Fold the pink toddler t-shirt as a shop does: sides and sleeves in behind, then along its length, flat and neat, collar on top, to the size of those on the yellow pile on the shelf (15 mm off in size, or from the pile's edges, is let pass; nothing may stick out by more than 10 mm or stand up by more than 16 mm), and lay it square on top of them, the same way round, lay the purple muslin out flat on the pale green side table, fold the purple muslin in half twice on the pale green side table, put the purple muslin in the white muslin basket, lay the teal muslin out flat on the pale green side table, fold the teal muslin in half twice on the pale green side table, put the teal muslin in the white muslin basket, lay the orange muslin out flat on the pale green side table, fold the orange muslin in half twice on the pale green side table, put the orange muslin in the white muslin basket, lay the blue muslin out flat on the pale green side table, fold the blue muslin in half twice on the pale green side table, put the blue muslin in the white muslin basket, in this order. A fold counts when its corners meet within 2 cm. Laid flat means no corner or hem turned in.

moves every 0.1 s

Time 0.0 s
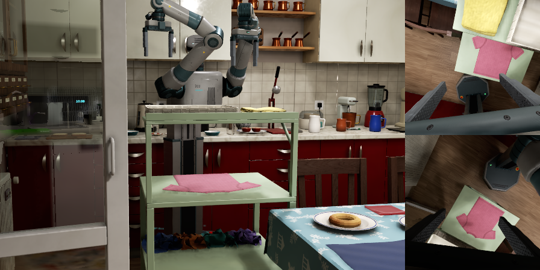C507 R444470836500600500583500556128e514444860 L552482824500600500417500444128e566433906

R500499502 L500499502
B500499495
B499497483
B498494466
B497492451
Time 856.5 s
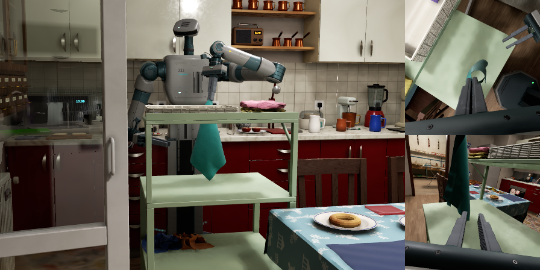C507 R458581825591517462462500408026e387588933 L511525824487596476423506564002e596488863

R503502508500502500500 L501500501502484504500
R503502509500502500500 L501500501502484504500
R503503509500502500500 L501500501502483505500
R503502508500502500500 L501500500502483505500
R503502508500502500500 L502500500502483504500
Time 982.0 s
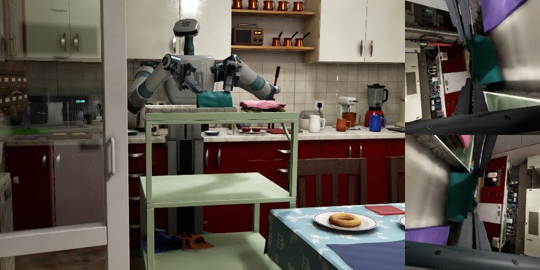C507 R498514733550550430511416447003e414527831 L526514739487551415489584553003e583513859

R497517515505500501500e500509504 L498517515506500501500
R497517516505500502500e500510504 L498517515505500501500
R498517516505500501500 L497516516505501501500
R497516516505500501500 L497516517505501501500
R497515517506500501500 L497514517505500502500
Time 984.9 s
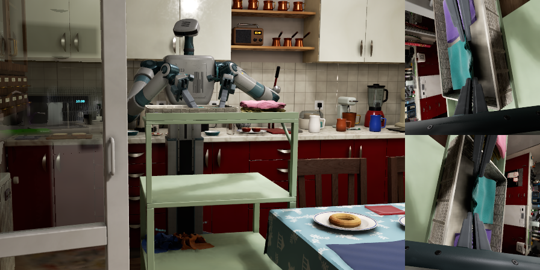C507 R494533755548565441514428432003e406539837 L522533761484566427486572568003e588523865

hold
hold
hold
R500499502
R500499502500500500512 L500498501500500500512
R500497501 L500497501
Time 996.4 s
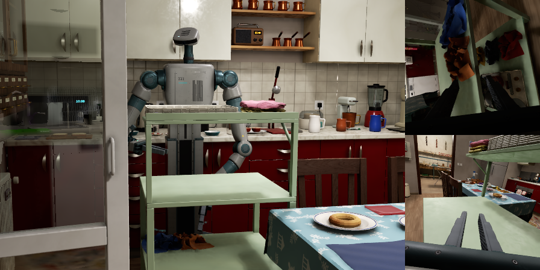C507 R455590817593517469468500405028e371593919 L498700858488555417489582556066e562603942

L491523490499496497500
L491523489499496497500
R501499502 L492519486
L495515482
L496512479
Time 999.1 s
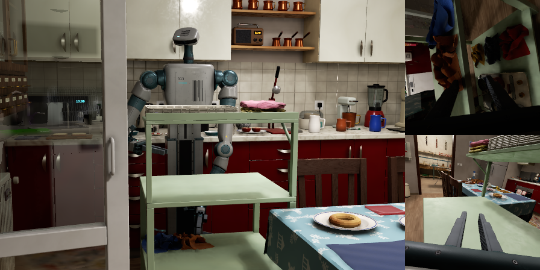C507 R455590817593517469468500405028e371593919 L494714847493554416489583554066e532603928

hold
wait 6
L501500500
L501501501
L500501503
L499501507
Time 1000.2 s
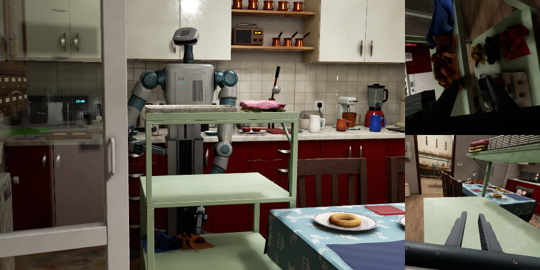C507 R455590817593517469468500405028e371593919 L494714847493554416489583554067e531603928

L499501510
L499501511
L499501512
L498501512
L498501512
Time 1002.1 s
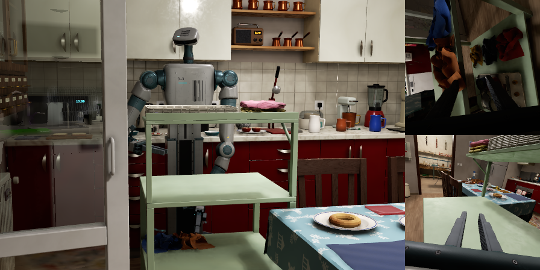C507 R455590817593517469468500405028e371593919 L493713853493554416489583555066e535605933

L502487498495501500500
L502486497492502500500
L501486497491502500500
L501489497493502500500
hold
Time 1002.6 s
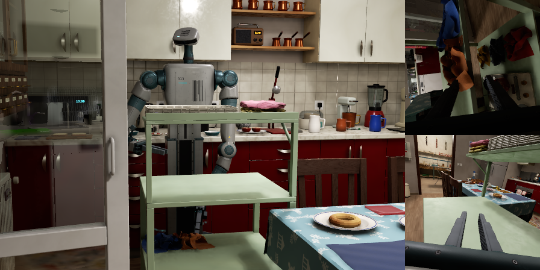C507 R455590817593517469468500405028e371593919 L493708852491546412490588547066e538605934

hold
hold
hold
L501497499500502501500
L501495497499503502500
hold
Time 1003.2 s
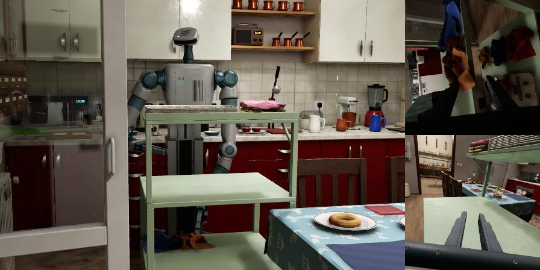C507 R455590817593517469468500405028e371593919 L494708852489545412490588546066e540605933

L501497499499502501500
hold
hold
hold
L500499500500500500492
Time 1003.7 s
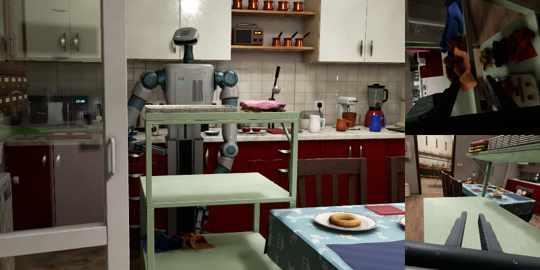C507 R455590817593517469468500405028e371593919 L494707851487545411490588546066e541605933

hold
L500499500500500500492
hold
L501499501500500500492
hold
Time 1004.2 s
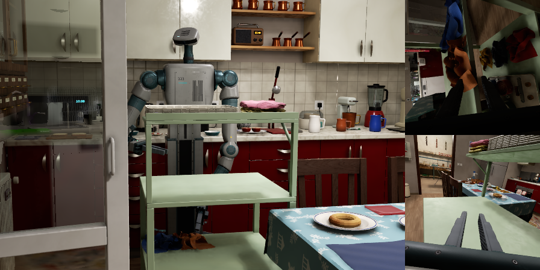C507 R455590817593517469468500405028e371593919 L494707851487545412491588546044e541605933

L501499501500500500492
hold
L500500501500500500492
hold
L500499501500500500492
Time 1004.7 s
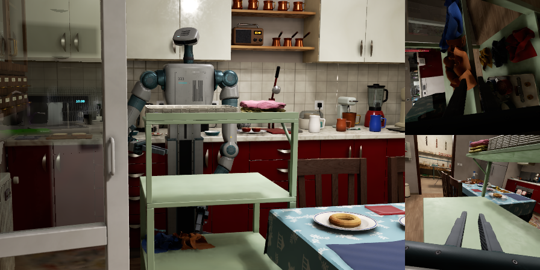C507 R455590817593517469468500405028e371593919 L494707851487545412491588546020e541605933

hold
L501499500500500500492
hold
L500499500500500500495
hold
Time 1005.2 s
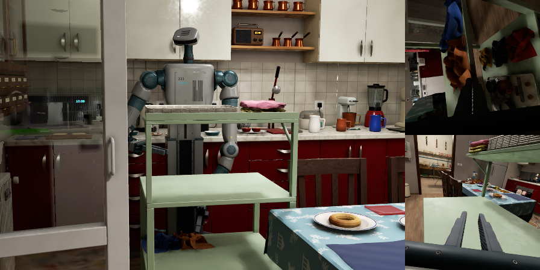C507 R455590817593517469468500405028e371593919 L494707851487545412491588546003e541605933

L500499501500500500497
hold
hold
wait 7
R501497501 L500499501e499498498
R501490501e500491498 L500492501e499491498
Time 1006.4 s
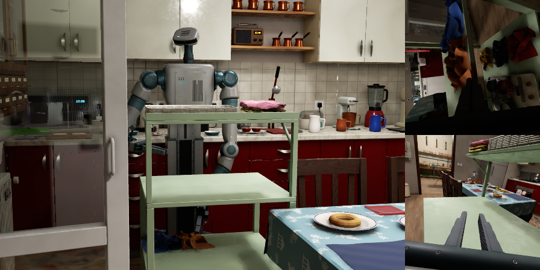C507 R455590817593517469468500405028e371593919 L494706851487545411491588546002e541604933

R501481501e500482498 L501483501e500482499
R500472501e499475497 L501473501e502475500
R500469501e499471498 L501469501e503472500
R500471501e500471498 L500471501e498471499
R501478501e501477499 L500478501e495477498
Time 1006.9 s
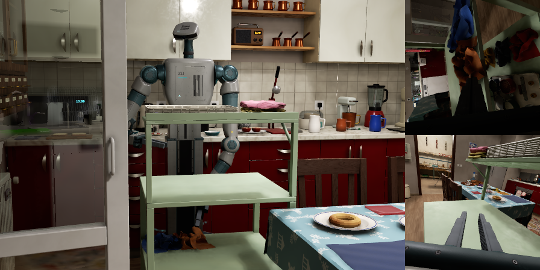C507 R455580817593517469468500405028e371584918 L494697851487545412491588547002e542596933

Re502487499
hold
hold
hold
L506489502502500501500
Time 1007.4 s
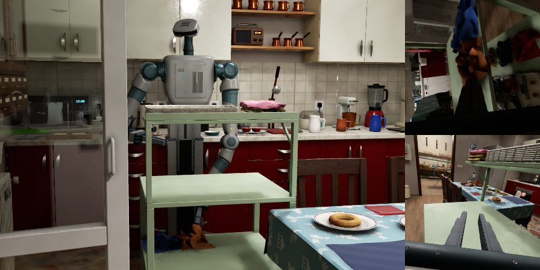C507 R455578817593517469468500405028e371581919 L494695851487545412491588547002e541592933

L510480504504501502500
L514470505505502503500
L516465505506503504500
L516463505506503504500
L516463505506502504500
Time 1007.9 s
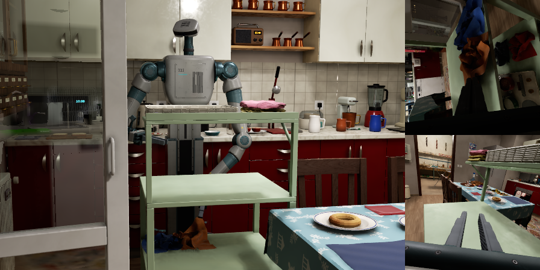C507 R455578817593517469468500405028e371581919 L499685853484552416489584554002e563590938

L514463508506502503500
L511463512507501503500
L509463515508501502500e541485502
L508463516508500502500e538484500
L508464516508500502500e536483497
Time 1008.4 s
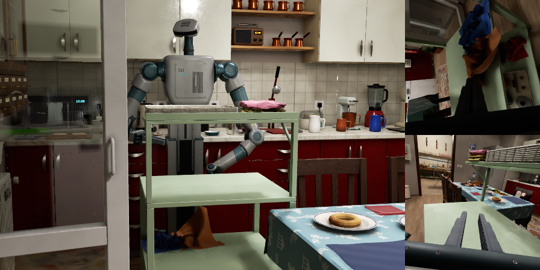C507 R455578817593517469468500405028e371581919 L503670857481560422487577562002e581585940

L508465517508500502500
L508464516508500502500
L508464517508501502500
L508464517508501502500
L508464516509500502500
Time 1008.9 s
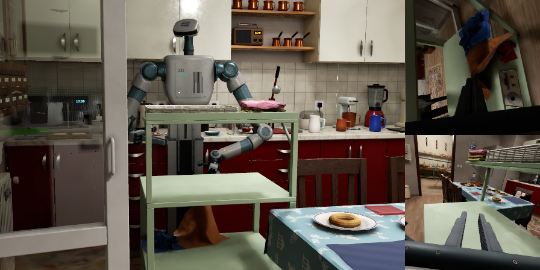C507 R455578817593517469468500405028e371581919 L507656864479568429485569571002e594578940

L507462513509499501500
L506459509510499501500e520483483
L504456506511499500500
L504456505511499500500
L503455504512499500500
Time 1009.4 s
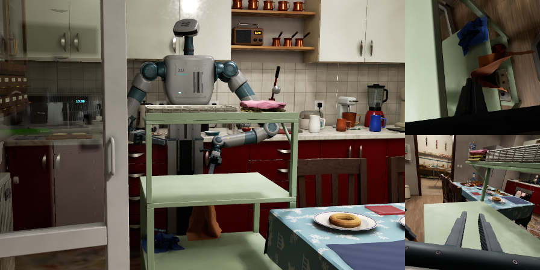C507 R455578817593517469468500405028e371581919 L509639867479577439483558580002e602571934

L504455504511499500500
L504455504511498499500
L503456504511498499500
L502467503509499499500
L501480502
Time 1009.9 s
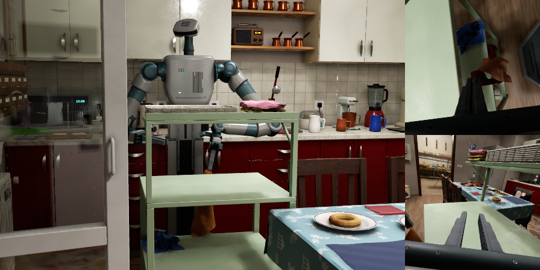C507 R455578817593517469468500405028e371581919 L510622869481585451482546587002e604567925

hold
L500497501
hold
hold
hold
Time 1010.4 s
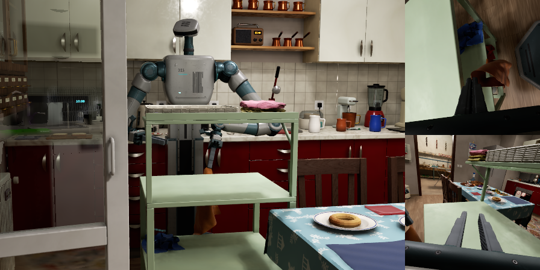C507 R455578817593517469468500405028e371581919 L510620869481586453482544588002e604566923

hold
hold
hold
hold
hold
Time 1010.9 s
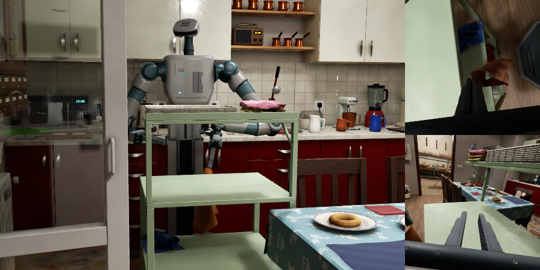C507 R455578817593517469468500405028e371581919 L510620869481586453482544588002e604566923

hold
hold
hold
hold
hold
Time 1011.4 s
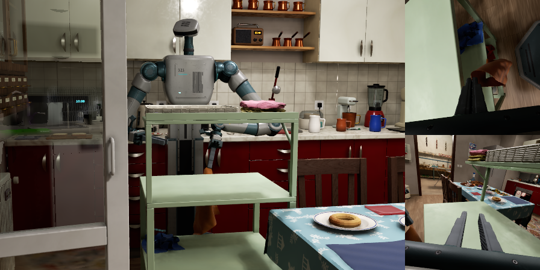C507 R455578817593517469468500405028e371581919 L510620869481586453482544588002e604566923

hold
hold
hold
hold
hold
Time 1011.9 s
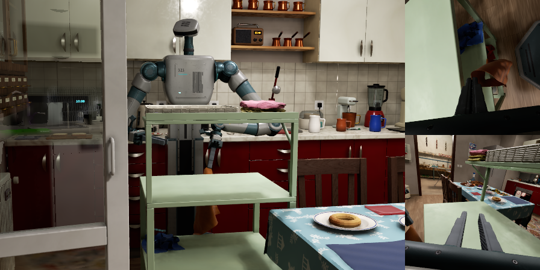C507 R455578817593517469468500405028e371581919 L510620869481586453482544588002e604566923

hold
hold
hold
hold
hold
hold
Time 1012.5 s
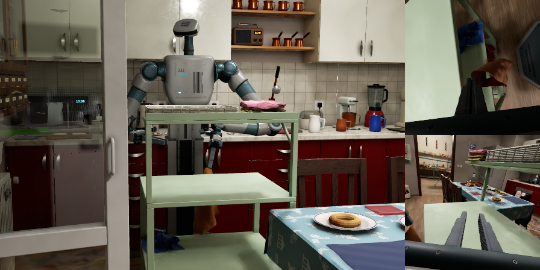C507 R455578817593517469468500405028e371581919 L510620869481586453482544588002e604566923

L500486497502499500500e499495485
L499473492505499499500
L498461488507499499500
R500500501 L498458487509499499500
L498456487509499499500
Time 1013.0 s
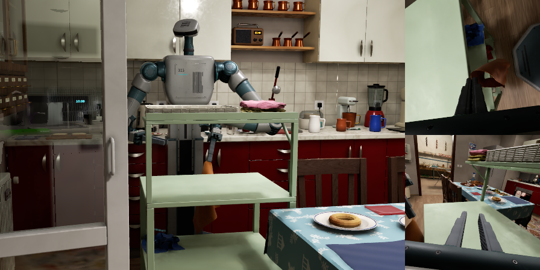C507 R455578817593517469468500405028e371581919 L510609865482590459481538591002e603563914

R501500502 L499456487509498498500
L498456487508499498500
R501499502 L499456487508498498500
L499456485507497499500
R500500502 L500454484505496500500e493471460
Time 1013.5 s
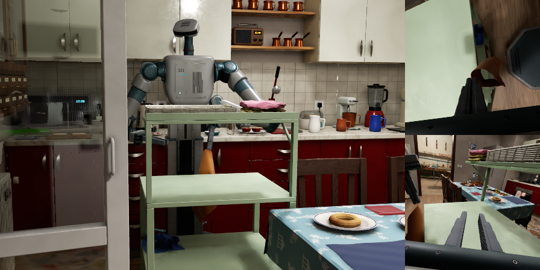C507 R455578817593517469468500405028e371581919 L509591859485594469479528594002e598557897

R500500503 L501454482503495501500e498459457
R500501503 L502453481502494501500e505446454
R501501503 L502453481503494501500e507438454
R500501503 L502453481503494501500e505439460
L502452481503494501500e505438465
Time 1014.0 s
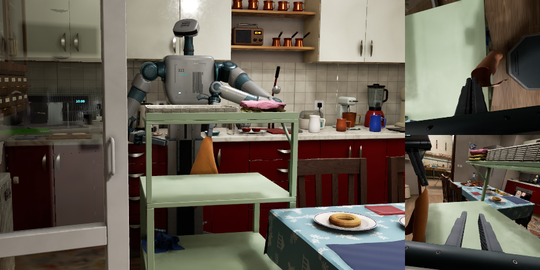C507 R455579817593517469468500405028e371581920 L510573851487595471471524593002e599537880

R500501503 L502452482503494501500e502443471
L501452482502494501500e501447475
R500501503 L501454482502493501500e502447479
R501501503 L501458483503490502500e500455483
R501501504 L501464484503487504500e501466489
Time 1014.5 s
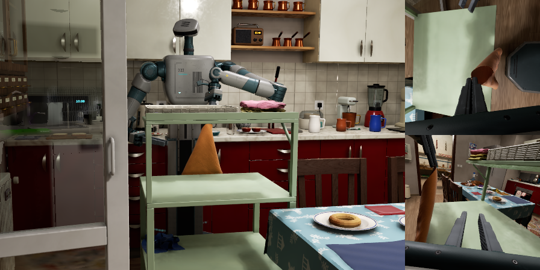C507 R455579818593517469468500405028e371581921 L510555843488596473461520590002e599515869

R501501504 L501468486503484505500e498477492
R501501504 L501470486503483505500e500475493
R501501504 L501471487503483505500e499469493
R501502504 L501471487503483505500e500469494
R501502504 L501471487503483505500
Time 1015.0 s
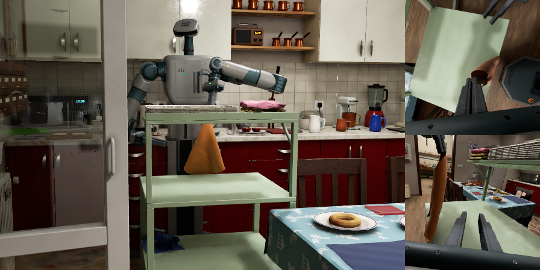C507 R455580819593517469468500405028e371581922 L510543837488596475440513579002e599503866

R501502504 L501470487503482505500
R501502504 L501470487503482505500
R502502504 L501470487503482505500e499477496
R501501504 L501471487503483505500e499470497
R502501504 L501472487503483505500e500470498
